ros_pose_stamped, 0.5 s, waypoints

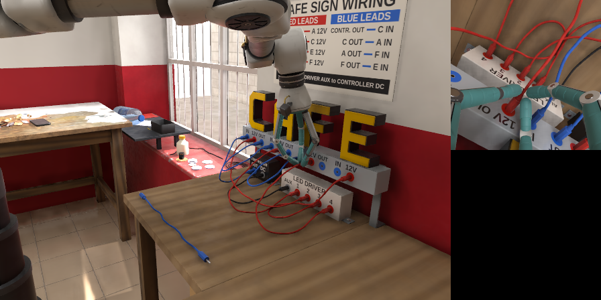R 692 -219 134, 20 0 -98, -4 100 -1, 7, tips 0 -13 198, 6 4 198, -9 5 197. Base. Camera 53 -809 433, 54 78 -30, 82 -57 0
pose: {position: {x: 0.6921, y: -0.2194, z: 0.1340}, orientation: {x: -0.021, y: 0.995, z: -0.004, w: 0.102}}
gripper: {position: 0.0072}
thumb: {thumb_x: 0.0000, thumb_y: -0.0128, thumb_z: 0.1983}
index: {index_x: 0.0057, index_y: 0.0042, index_z: 0.1976}
middle: {middle_x: -0.0088, middle_y: 0.0049, middle_z: 0.1974}
base: {forward: 0.0000, left: 0.0000, turn_left: 0.000}

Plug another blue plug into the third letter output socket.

pose: {position: {x: 0.6706, y: -0.2179, z: 0.1432}, orientation: {x: -0.021, y: 0.999, z: 0.000, w: 0.032}}
gripper: {position: 0.0238}
thumb: {thumb_x: 0.0000, thumb_y: -0.0182, thumb_z: 0.2001}
index: {index_x: 0.0157, index_y: 0.0090, index_z: 0.1994}
middle: {middle_x: -0.0158, middle_y: 0.0089, middle_z: 0.1994}
base: {forward: 0.0002, left: 0.0000, turn_left: 0.000}
